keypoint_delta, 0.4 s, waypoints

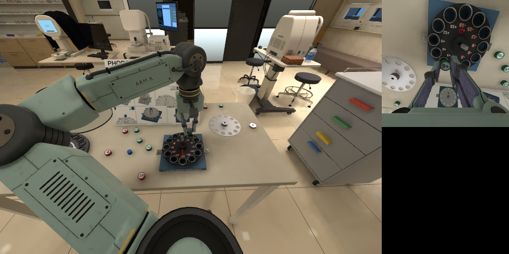R -5 344 357, 0 100 0, -98 0 -17, 22. Base. Camera 435, 0 69 72, 100 0 0

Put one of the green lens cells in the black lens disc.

R527521485491500500510500502 B500500500
